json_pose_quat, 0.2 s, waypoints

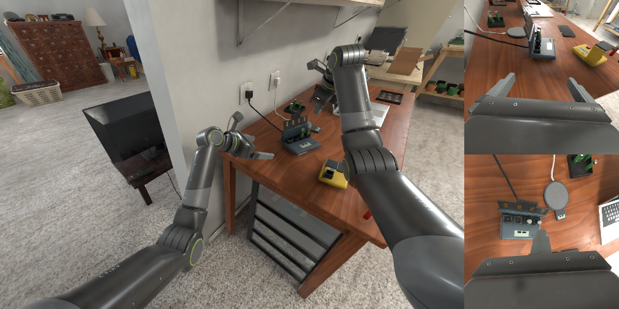R 727 -364 162, 42 -11 -90, 53 -78 34, 0. L 643 -142 66, 35 -83 -44, -92 -39 0, 110. Camera 142 -7 447, 77 -5 -63, -6 -100 0
{"right": {"position": [0.727, -0.364, 0.162], "rotation": [0.122, 0.924, 0.309, 0.187], "gripper": 0.000}, "left": {"position": [0.643, -0.142, 0.066], "rotation": [0.292, 0.707, -0.468, 0.443], "gripper": 0.110}}

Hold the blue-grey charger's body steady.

{"right": {"position": [0.735, -0.357, 0.163], "rotation": [0.127, 0.923, 0.310, 0.189]}, "left": {"position": [0.650, -0.159, 0.061]}}
